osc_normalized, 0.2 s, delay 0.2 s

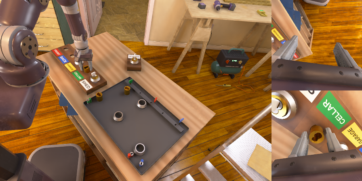R 430 -298 863, 0 0 -100, 4 100 0, 45. L 346 59 1100, 0 0 -100, 0 100 0, 94. Base. Camera -358 -466 1555, 64 -13 -76, -11 -99 7

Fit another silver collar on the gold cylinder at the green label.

[-0.043, -0.018, 0.150, 0.000, 0.000, 0.000, 0.03, 0.000, 0.000, 0.000, 0.000, 0.000, 0.000, -1.00, 0.000, 0.000, 0.000]
